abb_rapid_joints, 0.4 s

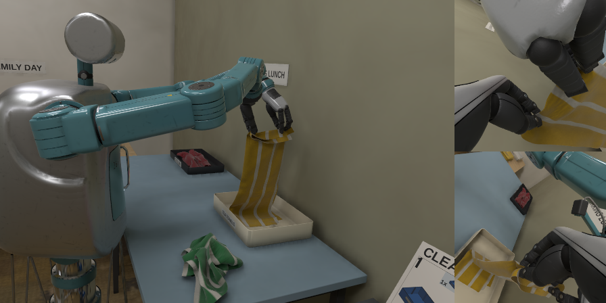R joints 107 1 -78 62 99 -66 -33, 541 109 347, 29 0 -96, 1 100 0, 0, tips 15 37 124, 22 50 125, 4 51 125. L joints 100 26 -69 65 85 -71 -36, 650 135 348, 35 15 -93, -39 92 0, 0, tips 16 -36 125, 22 -50 125, 4 -50 125. Torso joints 345. Base. Camera 276 -994 551, 16 96 -24, 99 -15 5
T_ROB_R: MoveAbsJ [107.1,1.3,-78.5,62.2,98.8,-65.7,-32.9], vmax, fine, tool0;
T_ROB_R: g_MoveTo 0.0;
T_ROB_R: Set_thumb [14.8,37.1,124.2];
T_ROB_R: Set_index [21.7,49.6,125.2];
T_ROB_R: Set_middle [4.1,50.9,124.9];
T_ROB_L: MoveAbsJ [100.5,25.8,-68.8,65.1,85.2,-70.8,-35.7], vmax, fine, tool0;
T_ROB_L: g_MoveTo 0.0;
T_ROB_L: Set_thumb [15.5,-36.2,124.9];
T_ROB_L: Set_index [22.4,-49.8,125.4];
T_ROB_L: Set_middle [4.5,-49.7,124.6];
Set_torso [345.0];
Set_base [0.0,0.0,0.0];

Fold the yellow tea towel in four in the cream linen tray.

T_ROB_R: MoveAbsJ [112.5,0.4,-75.6,58.7,99.7,-69.4,-34.7], vmax, fine, tool0;
T_ROB_R: Set_thumb [18.5,63.8,112.1];
T_ROB_R: Set_index [19.1,32.9,116.9];
T_ROB_R: Set_middle [4.8,42.3,120.3];
T_ROB_L: MoveAbsJ [107.2,23.2,-69.6,61.2,86.2,-72.8,-37.2], vmax, fine, tool0;
T_ROB_L: Set_thumb [18.3,-65.5,112.1];
T_ROB_L: Set_index [19.2,-33.5,117.6];
T_ROB_L: Set_middle [5.0,-42.1,120.7];
Set_torso [343.7];
Set_base [0.0,0.1,0.0];
